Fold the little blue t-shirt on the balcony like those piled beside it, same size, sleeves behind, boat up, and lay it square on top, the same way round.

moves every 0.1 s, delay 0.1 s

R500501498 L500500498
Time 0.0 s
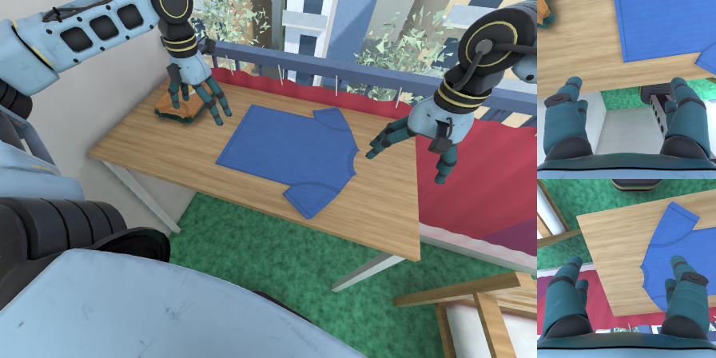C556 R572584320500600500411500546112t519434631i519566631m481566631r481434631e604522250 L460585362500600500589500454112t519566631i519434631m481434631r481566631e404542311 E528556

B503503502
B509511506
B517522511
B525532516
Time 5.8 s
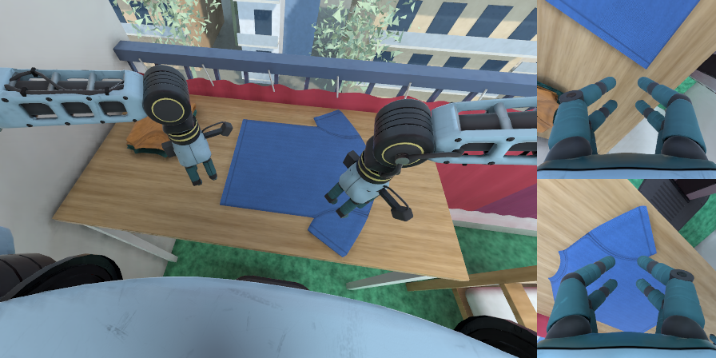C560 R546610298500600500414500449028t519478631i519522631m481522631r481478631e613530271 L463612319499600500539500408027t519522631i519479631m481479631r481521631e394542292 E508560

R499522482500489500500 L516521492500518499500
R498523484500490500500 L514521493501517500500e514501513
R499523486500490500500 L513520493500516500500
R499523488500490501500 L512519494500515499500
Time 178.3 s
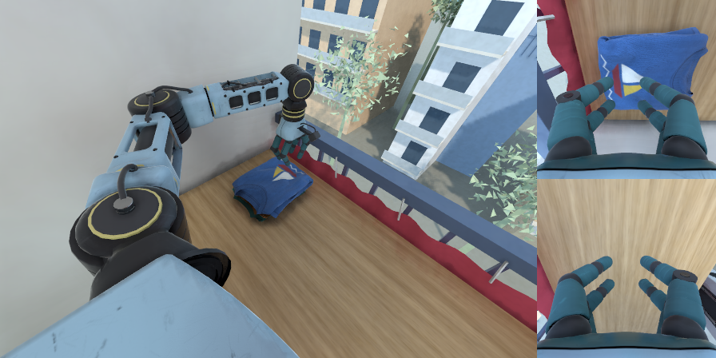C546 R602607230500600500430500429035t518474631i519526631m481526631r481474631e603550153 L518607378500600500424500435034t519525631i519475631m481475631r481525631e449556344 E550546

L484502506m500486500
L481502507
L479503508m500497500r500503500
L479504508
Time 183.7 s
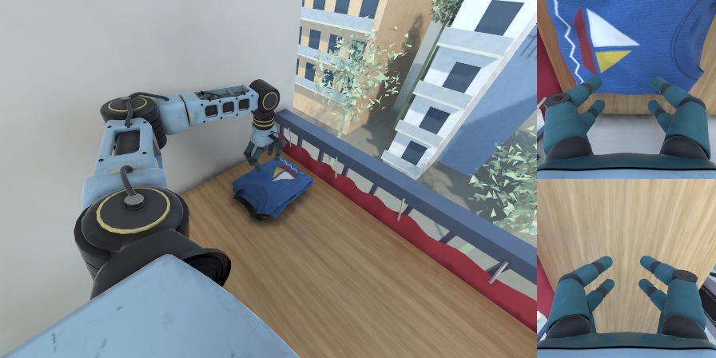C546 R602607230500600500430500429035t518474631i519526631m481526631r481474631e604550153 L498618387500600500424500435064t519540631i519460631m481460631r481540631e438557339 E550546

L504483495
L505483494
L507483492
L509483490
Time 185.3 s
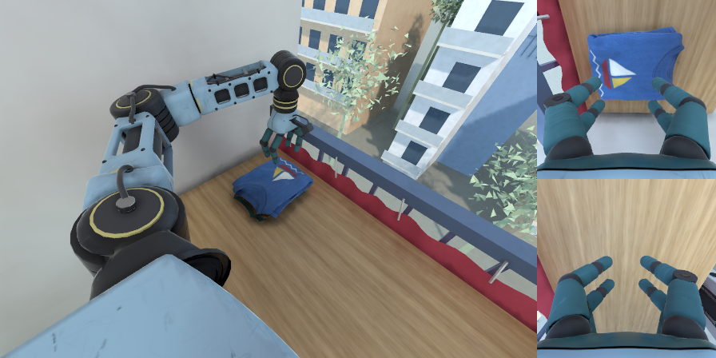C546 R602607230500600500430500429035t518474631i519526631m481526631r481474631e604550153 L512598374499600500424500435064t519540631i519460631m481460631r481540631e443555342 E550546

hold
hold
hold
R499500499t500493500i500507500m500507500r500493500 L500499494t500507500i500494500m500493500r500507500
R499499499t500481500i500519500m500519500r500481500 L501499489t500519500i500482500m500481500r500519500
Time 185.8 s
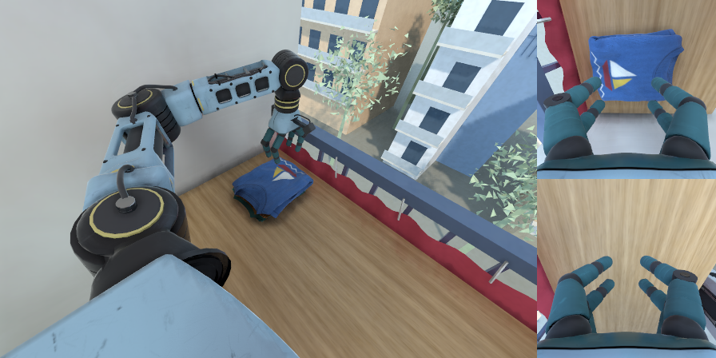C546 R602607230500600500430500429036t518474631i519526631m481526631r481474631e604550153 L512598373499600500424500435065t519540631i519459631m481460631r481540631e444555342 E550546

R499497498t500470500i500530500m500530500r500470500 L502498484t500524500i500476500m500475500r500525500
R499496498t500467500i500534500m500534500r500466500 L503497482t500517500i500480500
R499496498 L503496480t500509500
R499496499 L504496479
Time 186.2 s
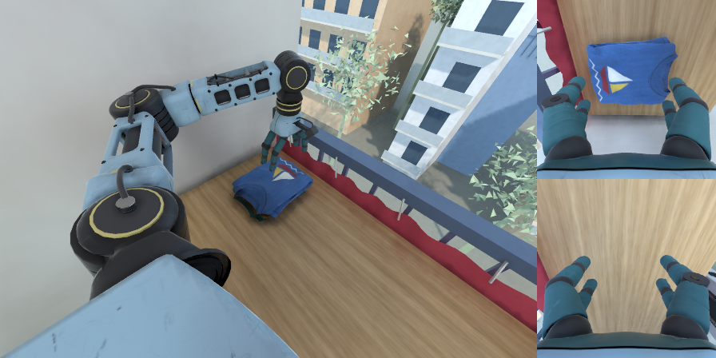C546 R602606230500600500430500429102t518440632i519558632m481558632r481442632e603550153 L513597368499600500424500435112t519564631i519436631m481436631r481564631e443555342 E550546

R499496499 L504496477
R498496498 L504496475
R498495498 L504496474500501500500
R498495498 L505496473
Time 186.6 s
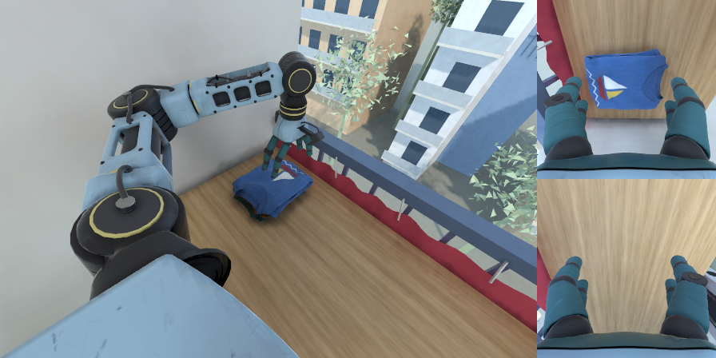C546 R601604229500600500430500429112t518434631i519566631m481566631r481434631e603549153 L515595360499600500424500435112t519566631i519434631m481434631r481566631e442555341 E550546

R498494498 L505495472
R499494499 L505495472e502496502
R499494499 L505495472
R498494499 L505496471
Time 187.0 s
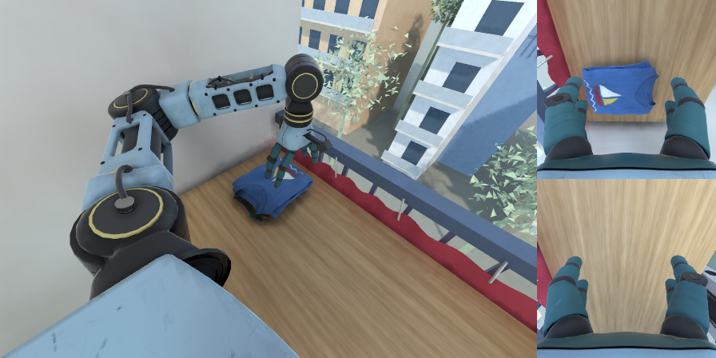C546 R601602229500600500430500429112t518434631i519566631m481566631r481434631e603549152 L517593351500600501424500435112t519566631i519434631m481434631r481566631e443555342 E550546

R498495498 L505496471
R498495498 L505495471499500499500
R499495498 L505495472
R498494498 L505495473
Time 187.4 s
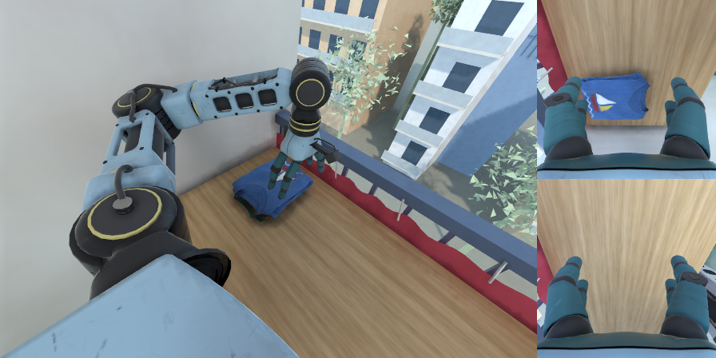C546 R601600229500600500430500429112t518434631i519566631m481566631r481434631e603549152 L519592341500600501424500435112t519566631i519434631m481434631r481566631e444554342 E550546

R498494498 L505496473
R498495499 L505496474
R499495499 L504496476
R499496499 L504496477
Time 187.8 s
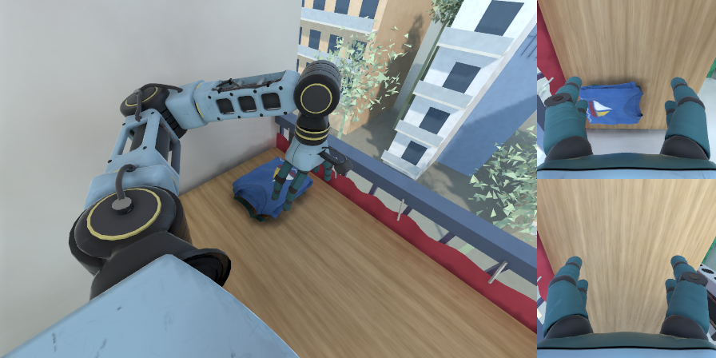C546 R600598228500600500430500429112t518434631i519566631m481566631r481434631e603548152 L521590332500600501424501435112t519566631i519434631m481434631r481566631e447554343 E550546

R499496499 L504497479
R498496499e500499500 L503497480e511495503
R498497499 L503498482
R498497499 L502498485
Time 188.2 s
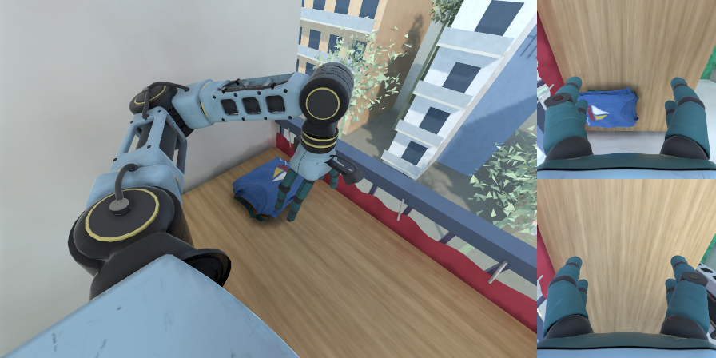C546 R600596228500600500430500429112t518434631i519566631m481566631r481434631e602548152 L523588324500600500424500435112t519566631i519434631m481434631r481566631e451553344 E550546

L501499490
hold
hold
R499501499
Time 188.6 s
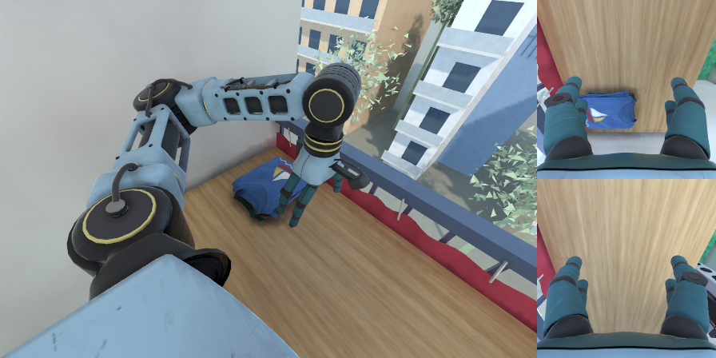C546 R600595228500600500430500429112t518434631i519566631m481566631r481434631e602547152 L524587321500600500424500435112t519566631i519434631m481434631r481566631e453552345 E550546

hold
hold
hold
hold
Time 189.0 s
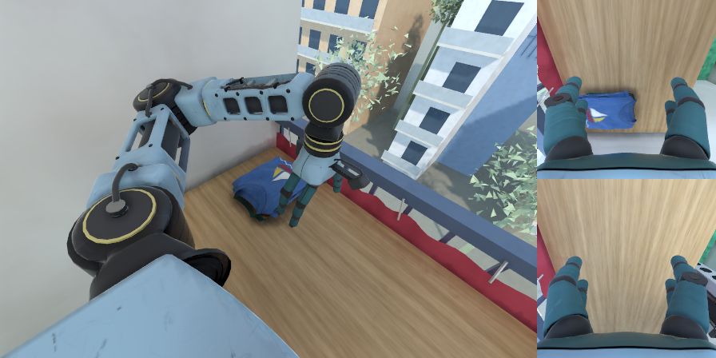C546 R600595228500600500430500429112t518434631i519566631m481566631r481434631e602547152 L524587321500600500424500435112t519566631i519434631m481434631r481566631e453552345 E550546

hold
hold
hold
hold
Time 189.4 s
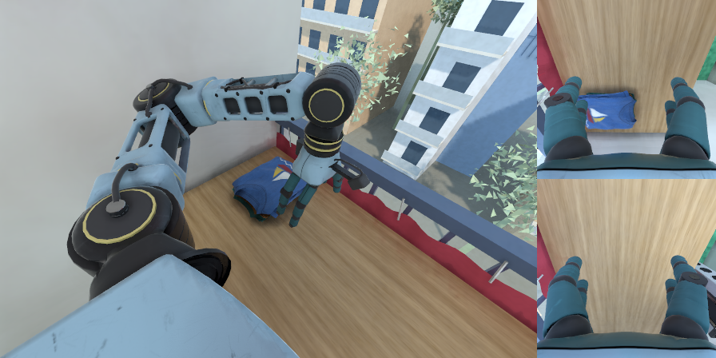C546 R600595228500600500430500429112t518434631i519566631m481566631r481434631e602547152 L524587321500600500424500435112t519566631i519434631m481434631r481566631e453552345 E550546

done
